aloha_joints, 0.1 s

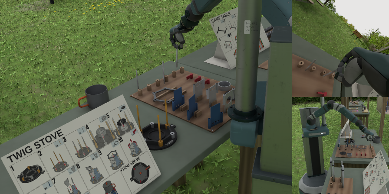R joints -49 49 76 11 -1, 521 562 155, 8 7 -99, 63 77 11, 0, tips 18 37 107, 19 53 108, 7 45 63. Torso joints 655. Base. Camera -865 66 737, 78 38 -49, 39 -92 -10
[-0.864, 0.858, 1.335, 0.195, -0.020, 0.00, 0.018, 0.037, 0.107, 0.019, 0.053, 0.108, 0.007, 0.045, 0.063, 0.655, 0.000, 0.000, 0.000]

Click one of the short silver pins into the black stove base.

[-0.919, 0.763, 1.520, 0.110, -0.029, 0.00, 0.019, 0.048, 0.101, 0.021, 0.043, 0.102, 0.007, 0.045, 0.063, 0.655, 0.000, 0.000, 0.000]
